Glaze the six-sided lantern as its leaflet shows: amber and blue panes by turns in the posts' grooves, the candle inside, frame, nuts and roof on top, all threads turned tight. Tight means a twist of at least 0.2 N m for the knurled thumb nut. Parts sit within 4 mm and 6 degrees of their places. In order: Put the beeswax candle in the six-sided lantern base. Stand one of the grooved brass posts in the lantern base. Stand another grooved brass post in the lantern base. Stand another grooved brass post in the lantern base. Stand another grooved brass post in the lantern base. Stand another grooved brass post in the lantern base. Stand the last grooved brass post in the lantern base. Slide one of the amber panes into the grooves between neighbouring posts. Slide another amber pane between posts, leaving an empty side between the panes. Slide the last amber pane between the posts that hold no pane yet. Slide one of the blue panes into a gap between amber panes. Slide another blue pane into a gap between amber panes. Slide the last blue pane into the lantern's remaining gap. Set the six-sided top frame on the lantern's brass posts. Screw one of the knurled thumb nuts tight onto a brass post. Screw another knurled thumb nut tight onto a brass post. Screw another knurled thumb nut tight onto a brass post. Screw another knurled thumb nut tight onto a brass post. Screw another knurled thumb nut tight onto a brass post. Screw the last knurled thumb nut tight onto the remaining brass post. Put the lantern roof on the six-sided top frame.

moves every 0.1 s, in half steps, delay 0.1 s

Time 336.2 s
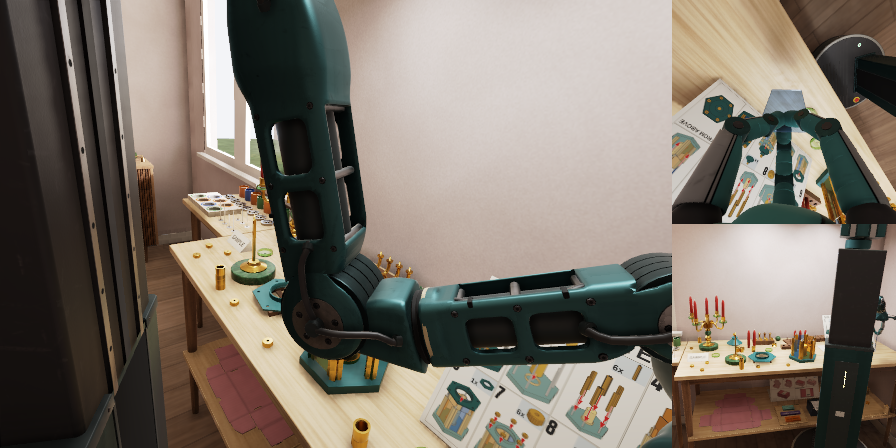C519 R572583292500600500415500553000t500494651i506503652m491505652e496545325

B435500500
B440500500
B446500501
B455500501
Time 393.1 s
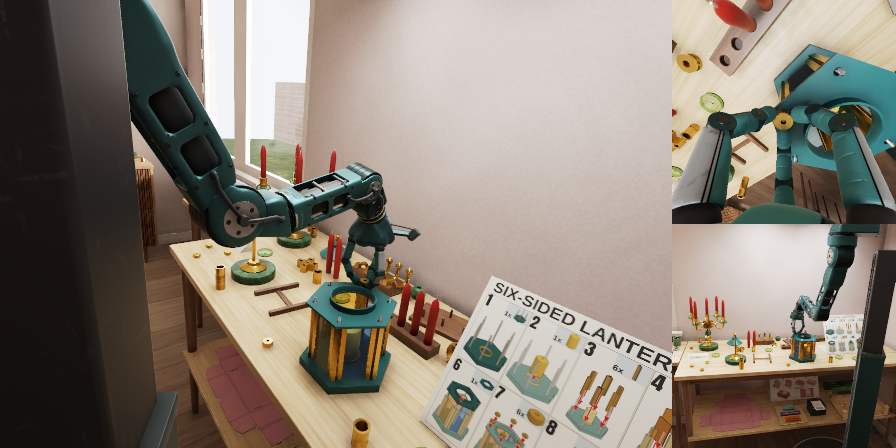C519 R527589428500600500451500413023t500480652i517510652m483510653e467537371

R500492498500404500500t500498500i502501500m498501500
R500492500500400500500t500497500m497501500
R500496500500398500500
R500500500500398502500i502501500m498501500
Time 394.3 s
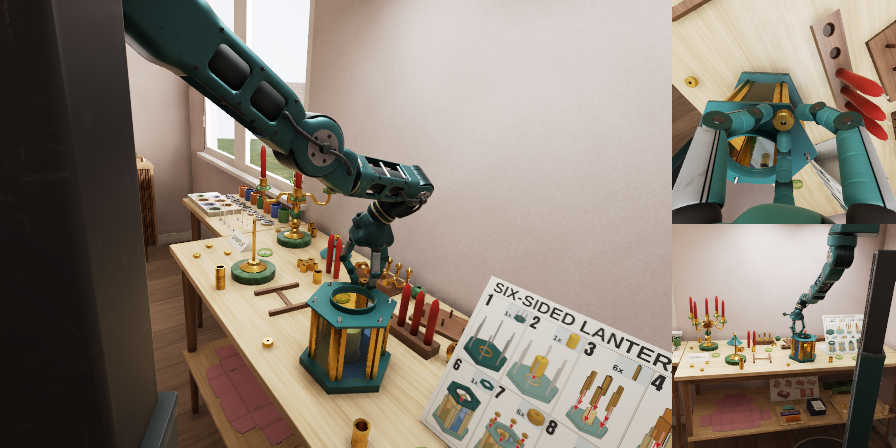C519 R527590428500600500595500468031t500476652i521512652m479512652e492513386

Ri501500501
R500498500500502500500t500506500i496498500m505497500
R500498500500504500500t500511500i491495500m510494500
R500500500t500511500i490494500m510494500
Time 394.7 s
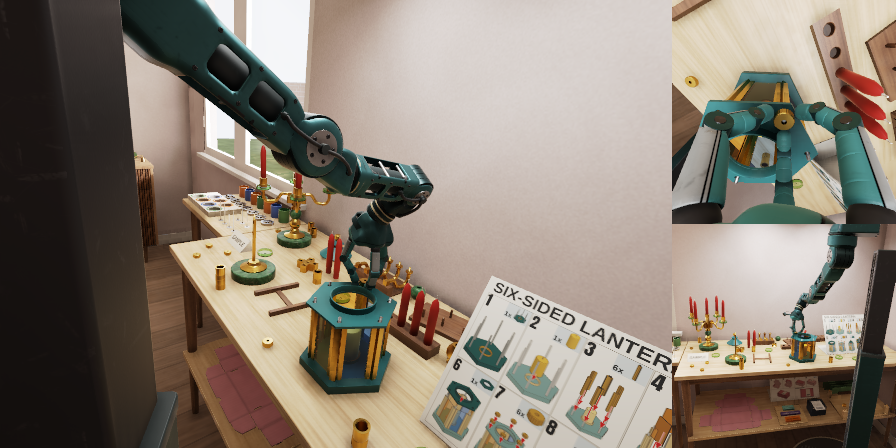C519 R527590428500600500594500466023t500481653i518510652m483510653e492513385

R500500500500504500500t500502498i497498498m503498498
R500502500500526500500t500511493i485491490m514492490
R502504500500564500500t500520487i475485481m525486481
R502500500500590500500t500523486i472484479m527484479
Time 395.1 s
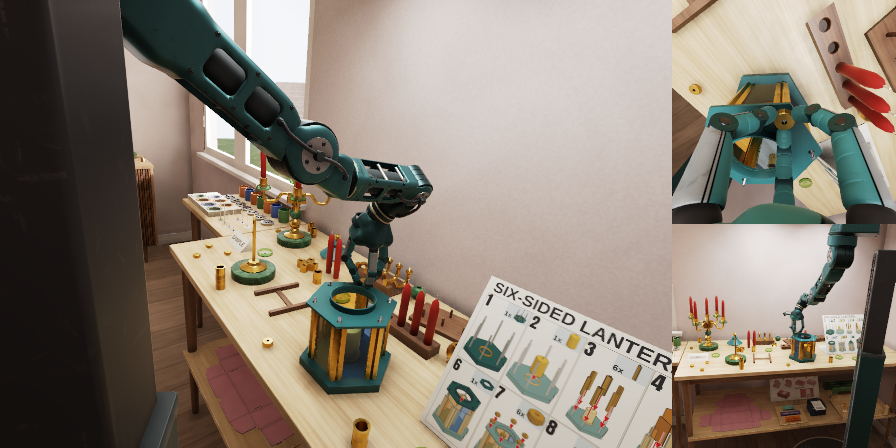C519 R527590428500600500584500446018t500482652i515509651m485508651e488519382

R500498500500598500500i474485481m526485480
R496498498500600500500i477486483m527484480
R494500500502602498500i477487484m526484481
R500498504502578498500i475485483m523486484
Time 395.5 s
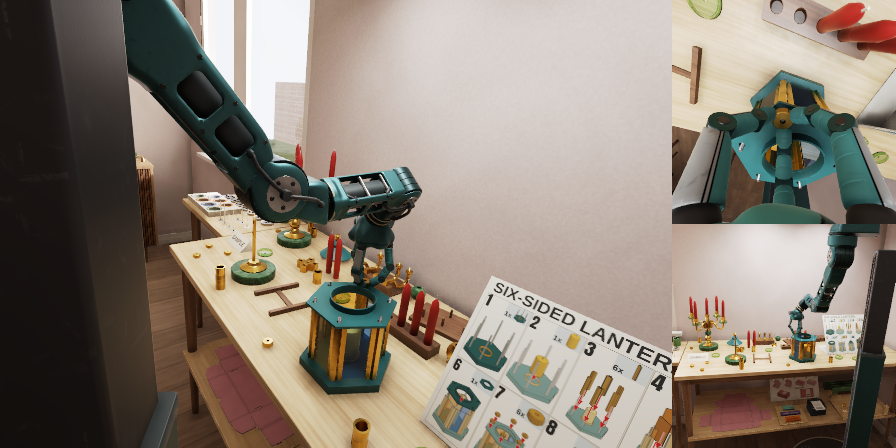C519 R527590427500600499528499404017t500481652i515509651m488507650e477531374

R502498504502538498500
Ri473483481m521487484
Rt500524486i474483481m522486484
R504498502500502500500i475484482m521487485
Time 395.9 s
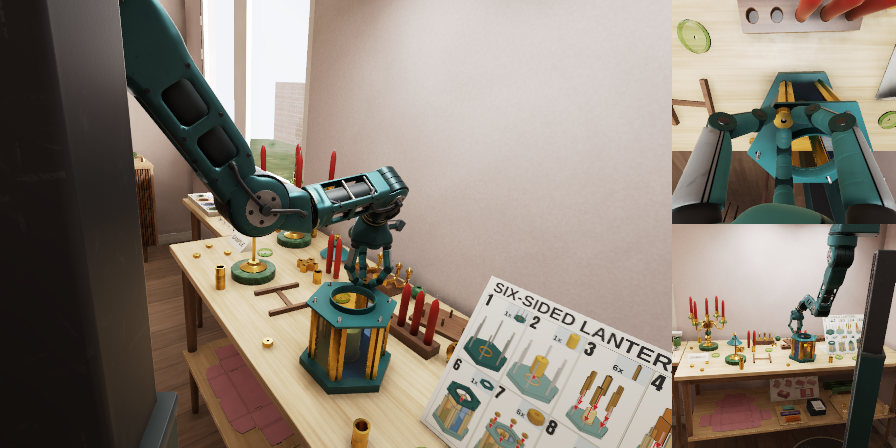C519 R527590427500600500512500401018t500481652i515509651m487507650e474533373

Rt500512495i487492493m511493494
Rt500499500i500500501m501500500
Ri501500500m499500500
Rt500499500i502501500
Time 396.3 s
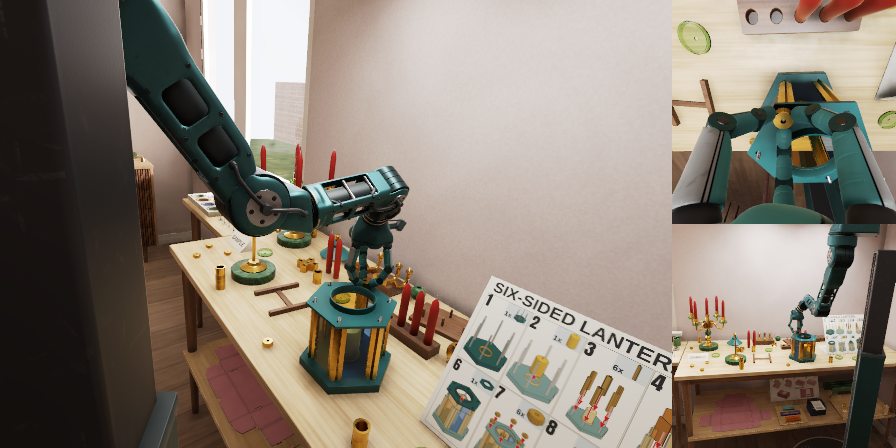C519 R527590427500600500511500401021t500479652i516509652m485509651e475533373

R500502502t500499500m500500499
Rt500497500i503502500m499501499
Rt500496499i503502500m498501499
hold
Rt500499500
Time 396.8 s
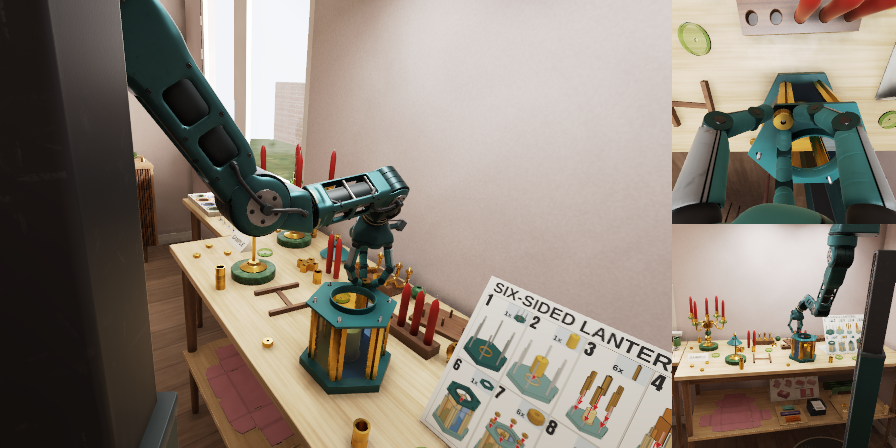C519 R527590428500600500511500401028t500476652i519511651m482510650e475533373

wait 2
Rm499501501
Rt500499500i502501500m497502501
Ri502501501m496502502
Ri502501501
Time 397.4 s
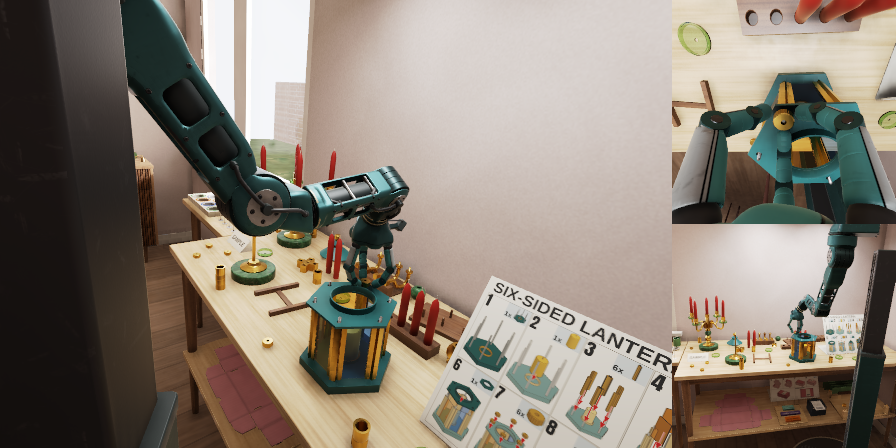C519 R527590428500600500511500401032t500475652i521512651m480512651e475533373

R500484500500498500500t500497500i503502501m496502501
R500458502500494500500m496502501
R508454518500476500500
R515474540500450500500
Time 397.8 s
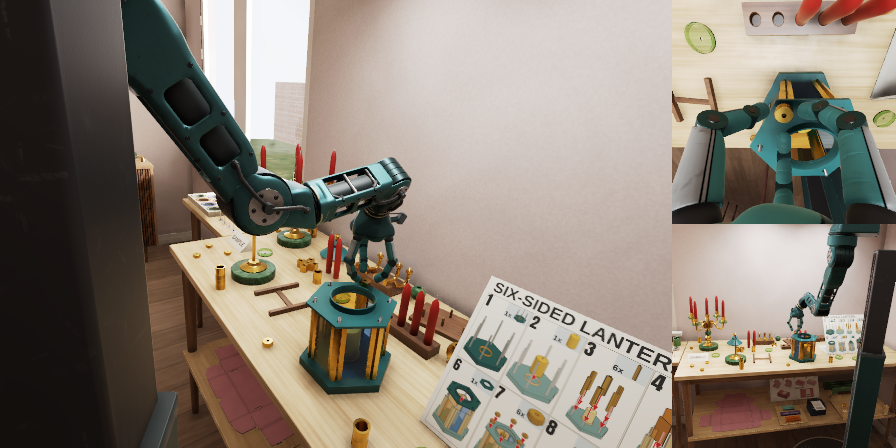C519 R528584429500600500519500402039t500472652i524514652m476514652e477531374

R519494552500440500500
R519506550500446500500
R519508546500454500500
R529484547506466492500
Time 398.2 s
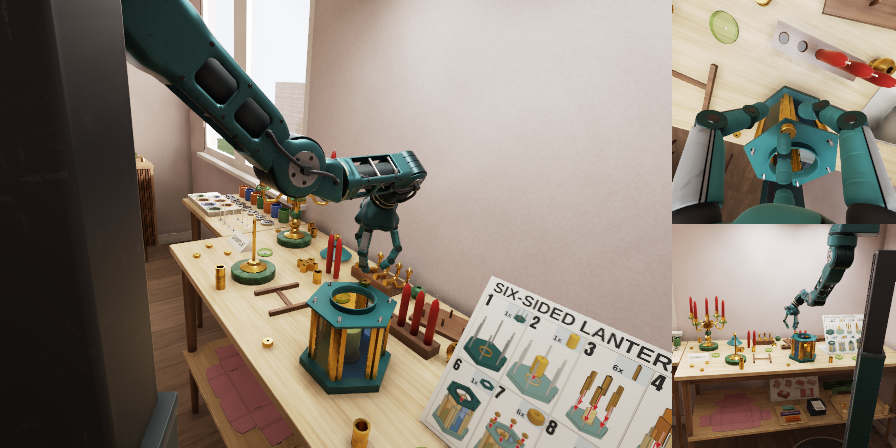C519 R532584440500600500556500417040t500472652i524514652m475514653e489515386

R543454551512478482500
R559432555517486476500
R567422560519488472500
R541434553515476474500
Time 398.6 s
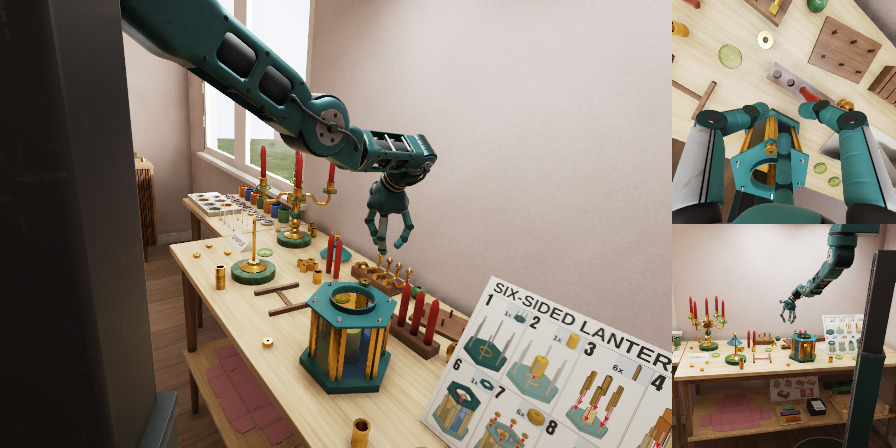C519 R544571452516598512566498425040t500472652i524514652m475514653e495502392

R501460542506460480500
R461494531496444486500
R435516520490434488500
R428534506486428488500
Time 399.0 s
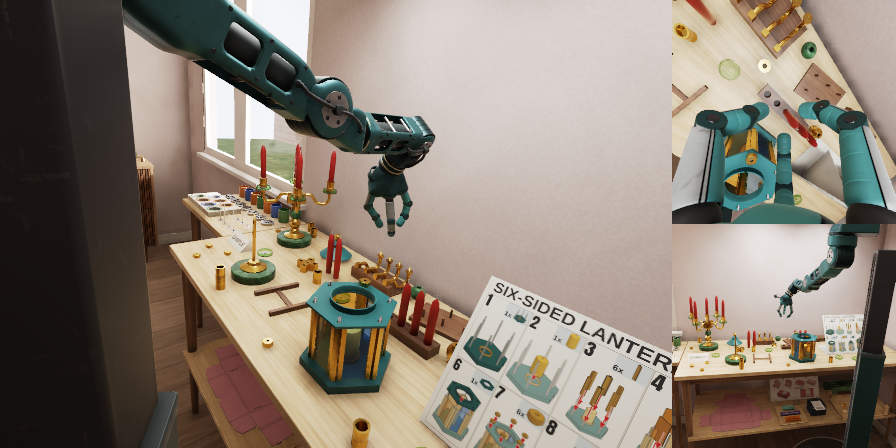C519 R539568459521596519589489455040t500472652i524514652m475514653e493500397

R434540496486428488500
R440540493486428488500
R446538491486428488500
R450538491486428488500
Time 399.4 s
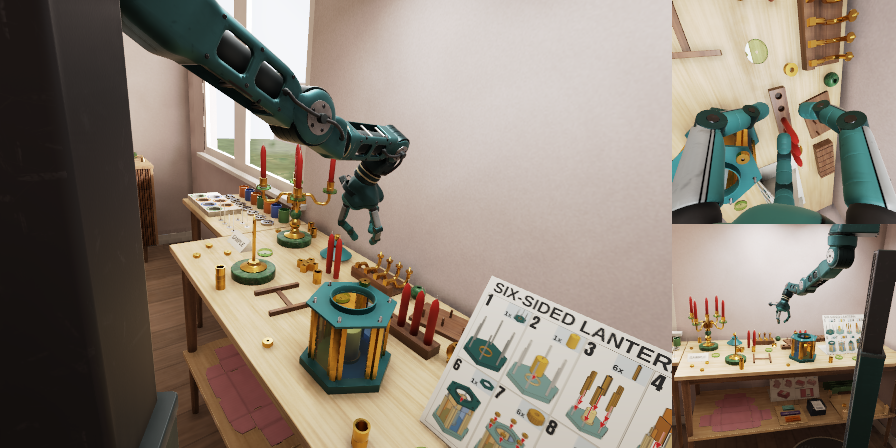C519 R526576458520596521597478508040t500472652i524514652m475514653e487504400

R452538491486428488500
R454540491486428488500
R454540491488430488500
R449544479486442496500
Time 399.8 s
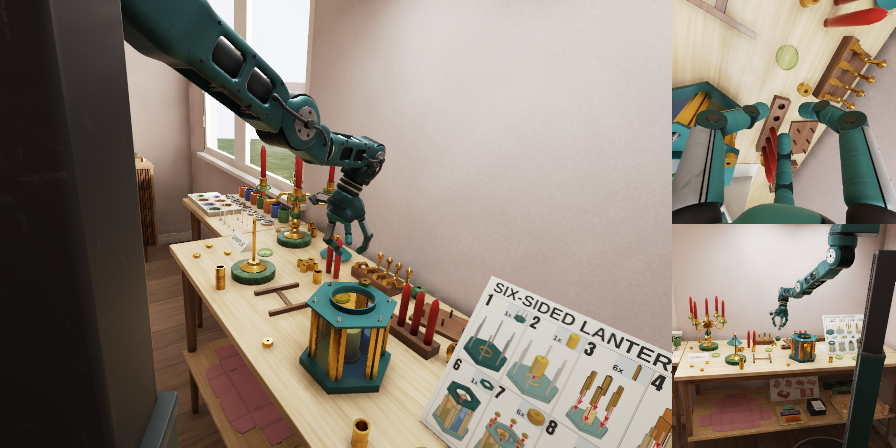C519 R516585456517596523576472558040t500472652i524514652m475514653e480507403

R443552459480458504500
R440558434476474511500
R438562422476484515500
R449556441486480506500
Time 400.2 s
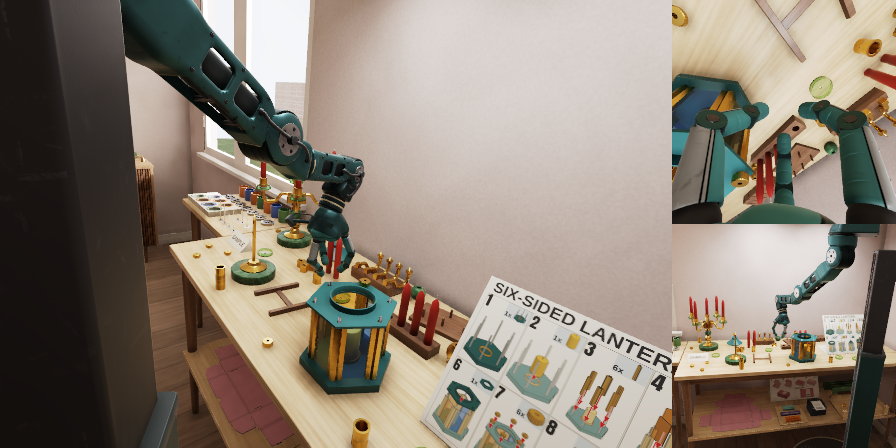C519 R503597444507599510562488578040t500472652i524514652m475514653e474515401

R463544469500468496500
R468530489508452488500
R470516497512438482500
R464512489508430484500
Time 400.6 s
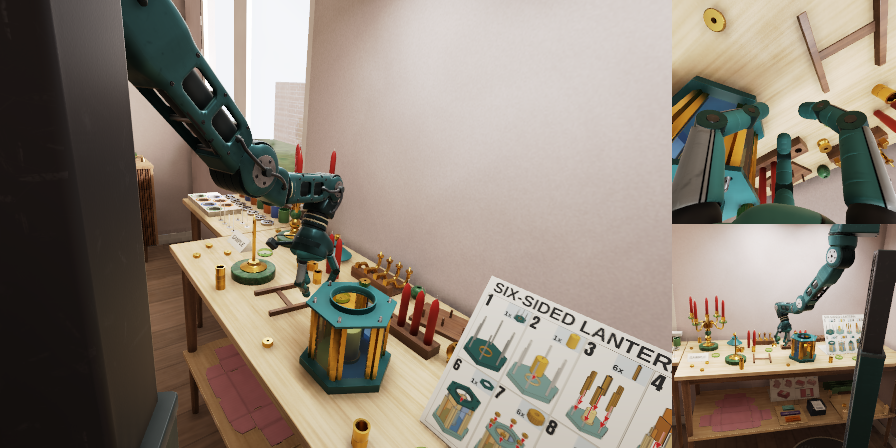C519 R496604440509598517532481593040t500472652i524514652m475514653e463529392

R455514471498428488500
R441520451488428494500
R432530434480430498500
R430544420472438503500
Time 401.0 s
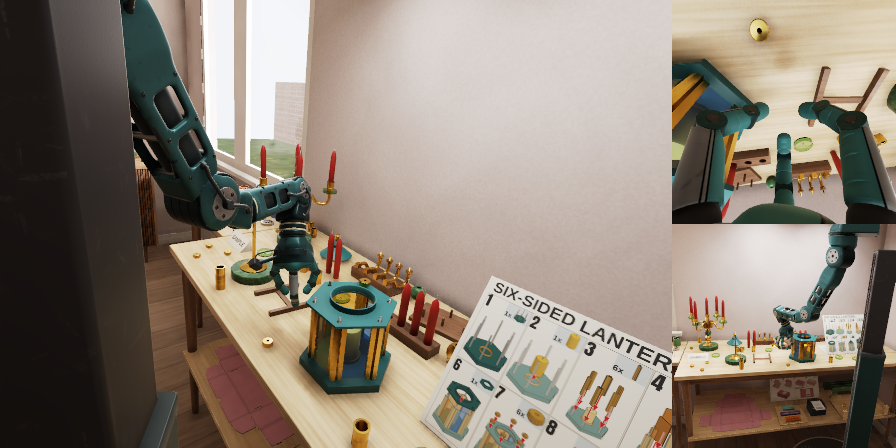C519 R484608430506599514479487597040t500472652i524514652m475514653e450539379

R438554418470446507500
R461552445478458505500
R485546478490470502500
R498526498498484502500
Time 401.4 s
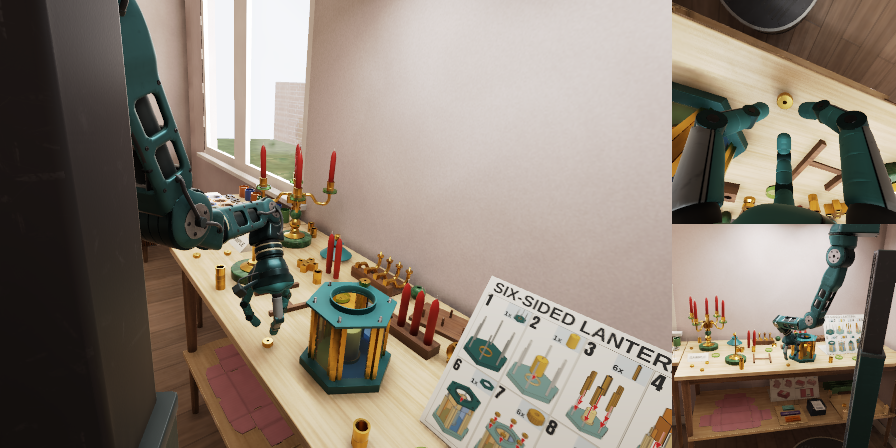C519 R475619418500600500449501586040t500472652i524514652m475514653e445542374

hold
hold
R500500500
hold
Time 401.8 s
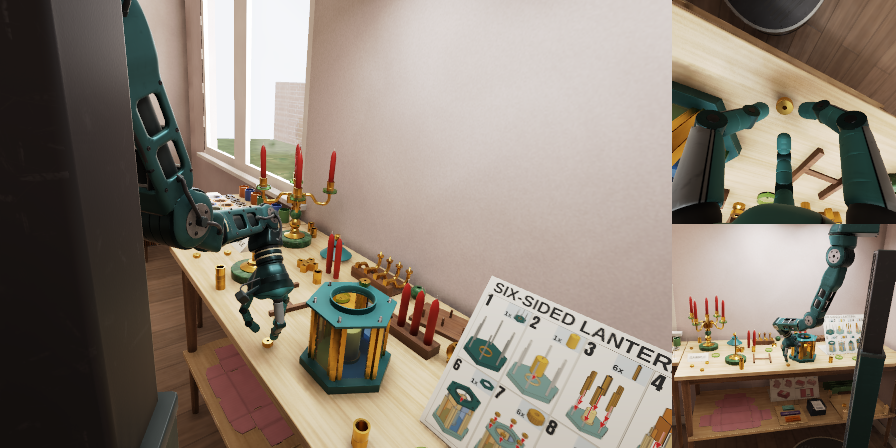C519 R475620418500600500447500585040t500472652i524514652m475514653e445542374

R500504500
R498520500
R498538500
R498540500
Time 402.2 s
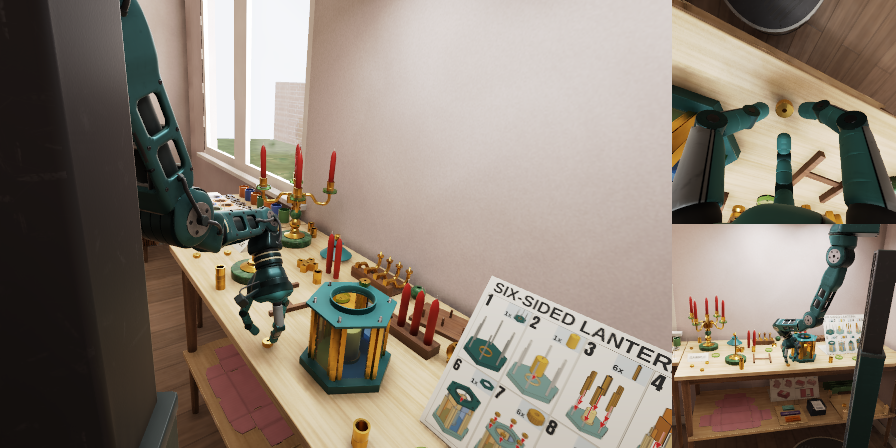C519 R475624418500600500447500585040t500472652i524514652m475514653e446541376

R500532502
R500518500502500498500
hold
hold
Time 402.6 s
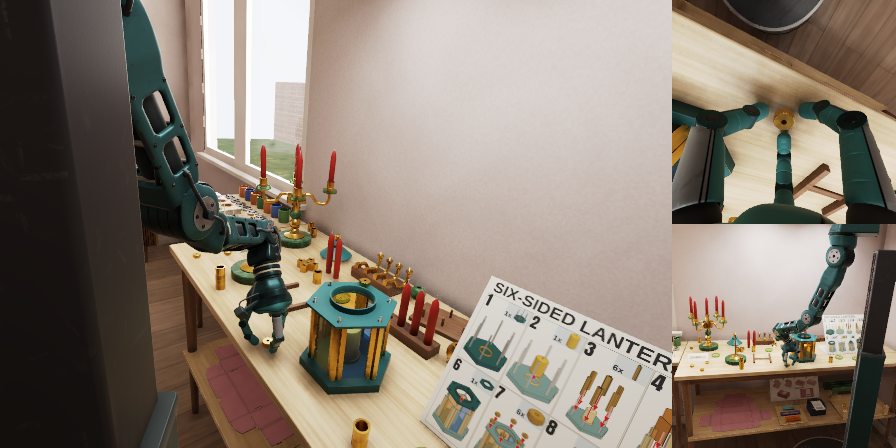C519 R475629418500600500447500585040t500472652i524514652m475514653e446541377

hold
Rt500502500i498499500m503498500
Rt500507500i493496500m508496500
Rt500511500i490494500m511494500
Rt500511501i489494500m510494500
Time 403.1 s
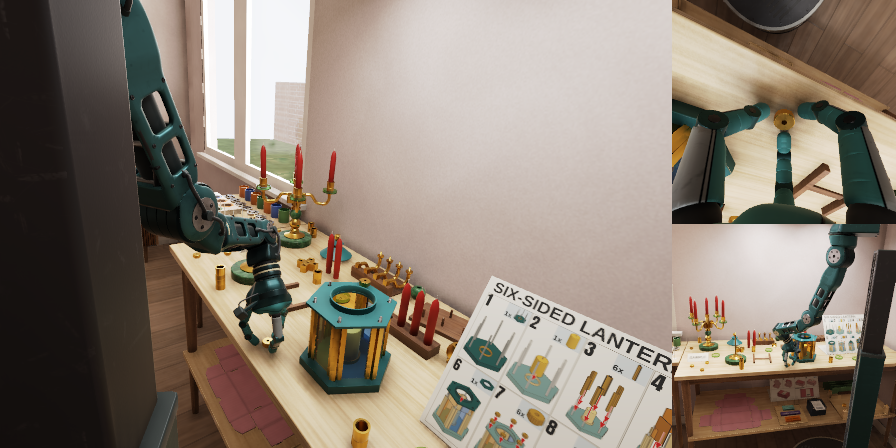C519 R475629418500600500447500585031t500476652i521512653m480512653e446541377

Rt500504501i495497500m505497500
Rt500501499i496498498m504498498
Rt500506496i490494494m510494494
Rt500512493i484491490m516491490
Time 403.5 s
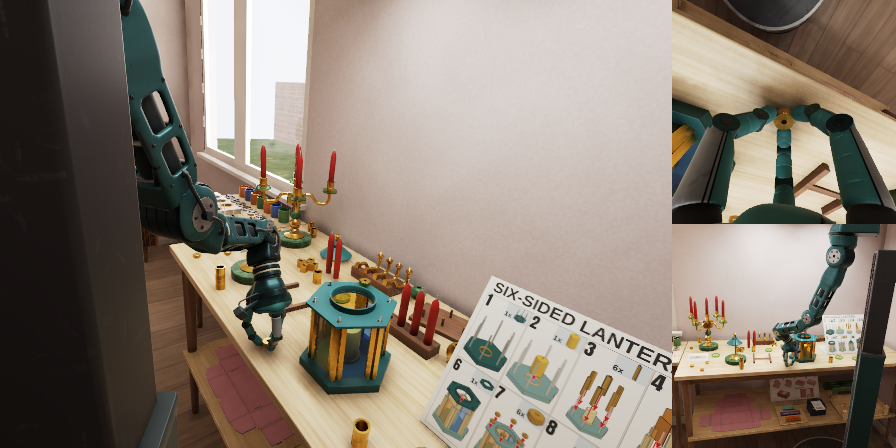C519 R475629418500600500447500585021t500481653i516509653m484509654e446541377

R500496502t500513494i483490490m518490490
R500474500
R500448500500496500500
R500420500500480500500
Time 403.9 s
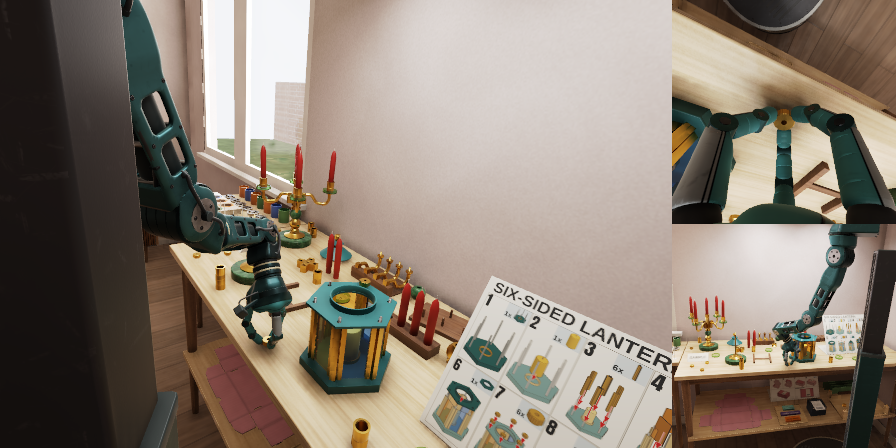C519 R475625418500600500447500585019t500482652i516509652m485509653e445542374

R500398500500464500500
R502386498498456500500
R510384498498452500500
R534390497500450500500
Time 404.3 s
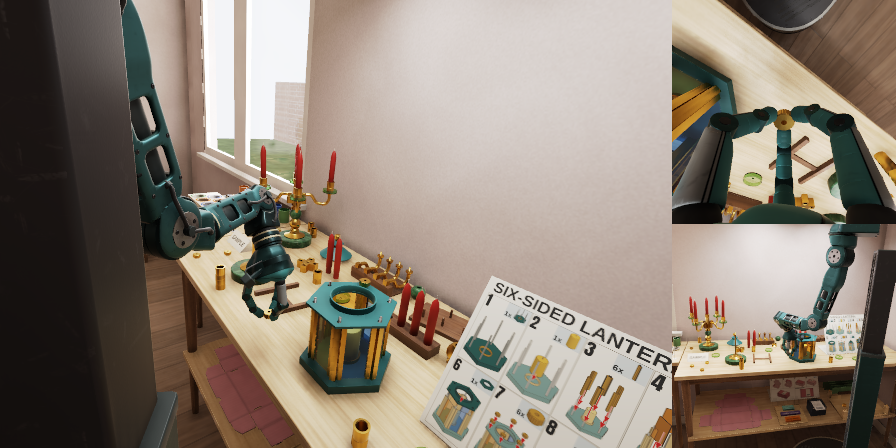C519 R475603418500600500427500568019t500482652i516509652m485509653e442544366

R560402493500448500500
R590422490498448500500
R610446489498448500500
R620468489500448498500
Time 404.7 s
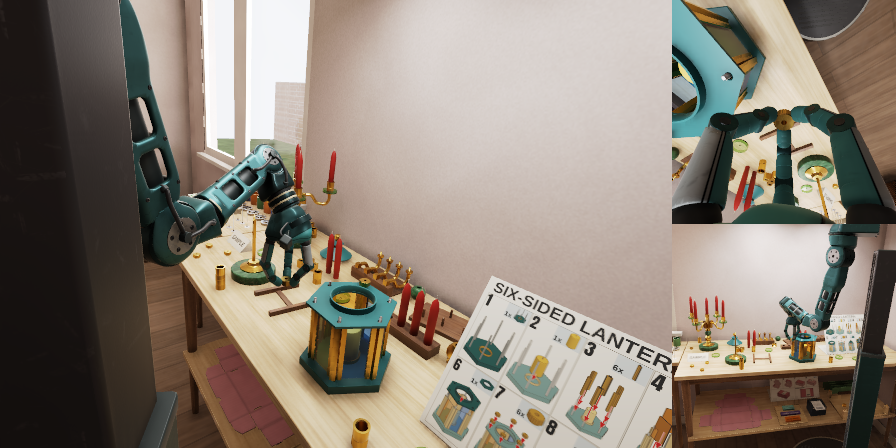C519 R490584417500600500407499537019t500482652i516509652m485509653e446544366

R624484489500448498500
R624492487500450498500
R624498487500450498500
R622502489502450498500
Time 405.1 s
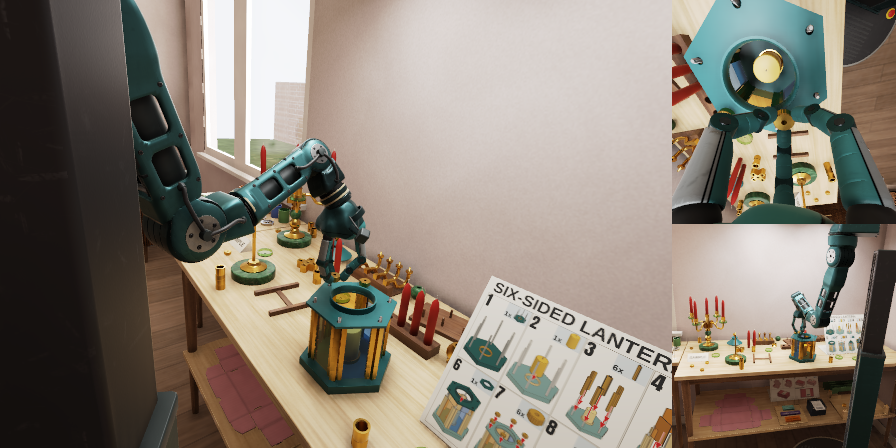C519 R515581414499600499400499500019t500482652i516509652m485509653e457541368

R614506489502452498500
R590514490502462498500
R560520495502474498500
R528516499502486498500
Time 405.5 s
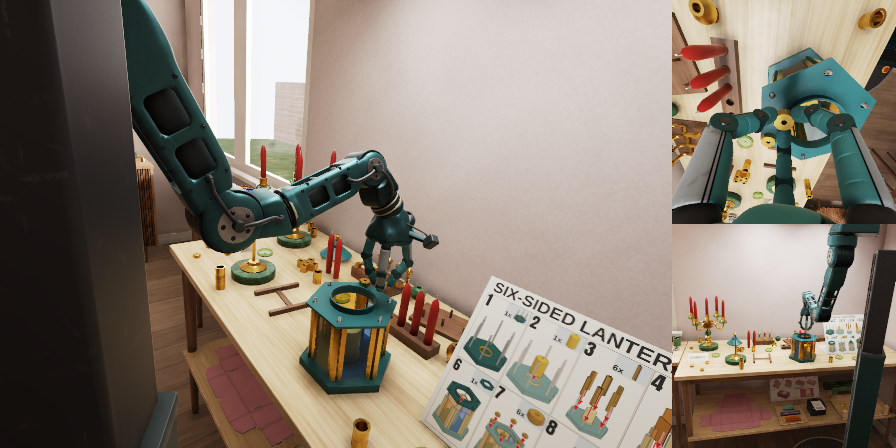C519 R537583412499600500405499469019t500482652i516509652m485509653e468537369

R506506500
R498500500500500498500
hold
hold
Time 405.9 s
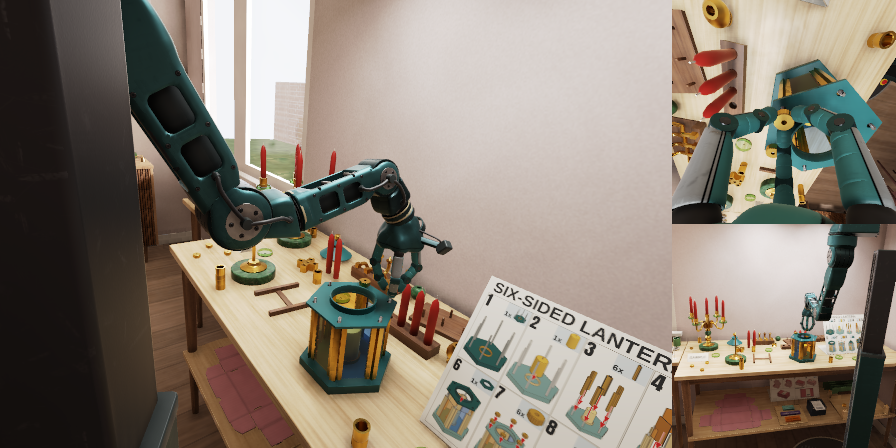C519 R539584412500600500406500465019t500482652i516509652m485509653e469537369

hold
hold
R500500502
R500500502
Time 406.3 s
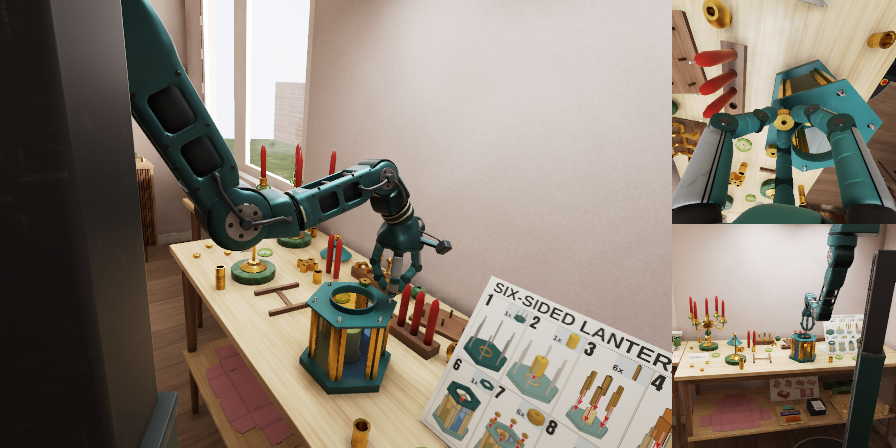C519 R539585412500600500406500466019t500482652i516509652m485509653e469537369

hold
hold
R502506500
R502514502
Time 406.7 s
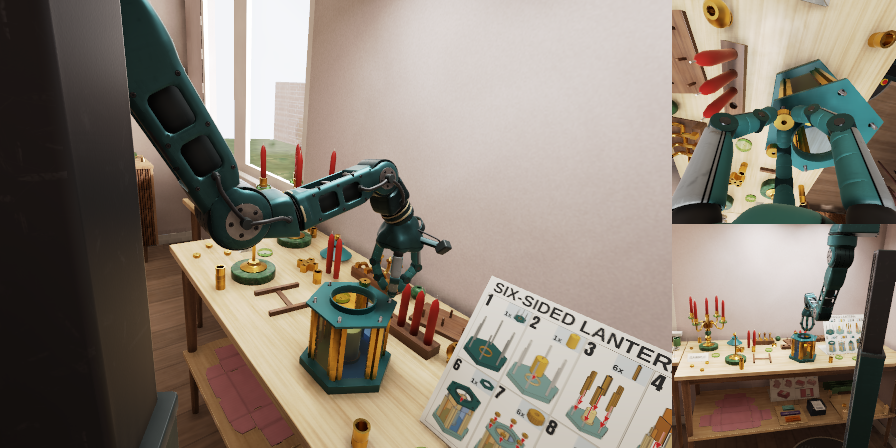C519 R539585412500600500406500466019t500482652i516509652m485509653e469537369

R502516502
R500514502
R500514500
R500514500500506500500
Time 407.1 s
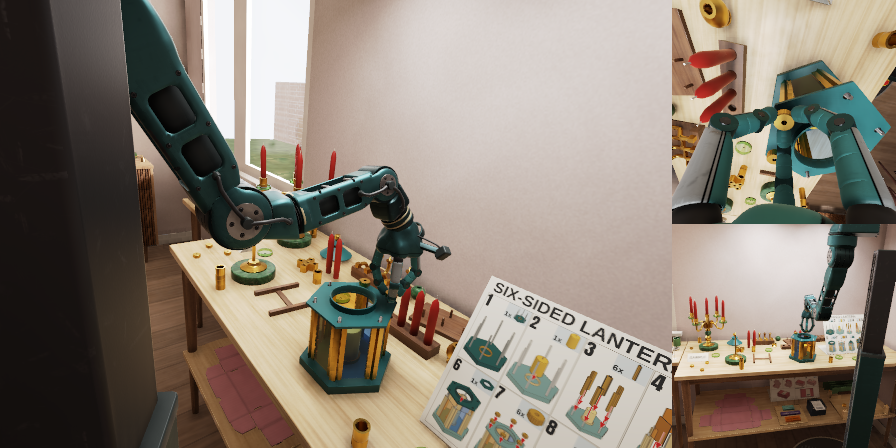C519 R540589412500600500406500466019t500483652i516509653m485509653e469537369

R500510500500544500500
R500502500500584500500
R500502500500608500500
R500502502500614500500
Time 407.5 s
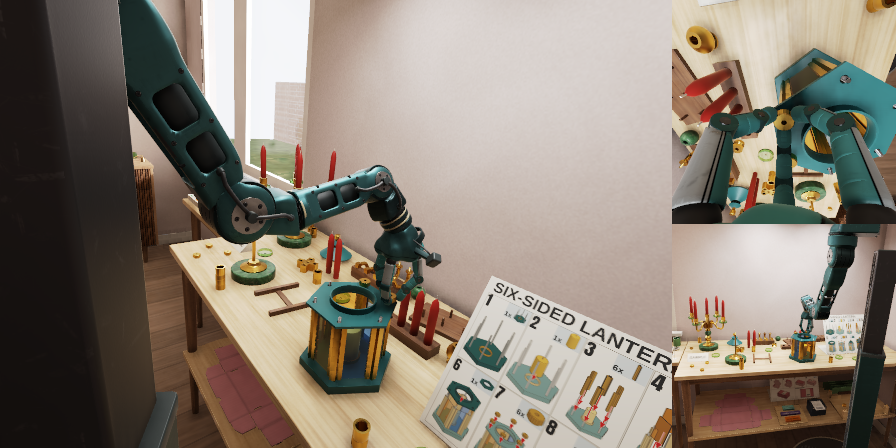C519 R540589412500600500401500516019t500483652i516509652m485509653e471535374

R500502502500614500500
R500502502500614500500
R502502502500614502500
R502502502502614502500
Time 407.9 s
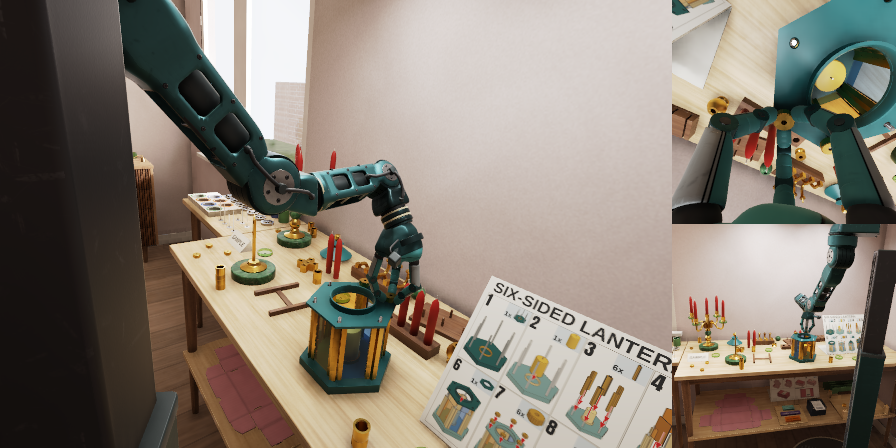C519 R540590412500600501446499584018t500482652i516509652m485509652e480524384

R502502500504614502500
R500500500508614502500
R500500500512616500500m516492491
R498500500514614496500
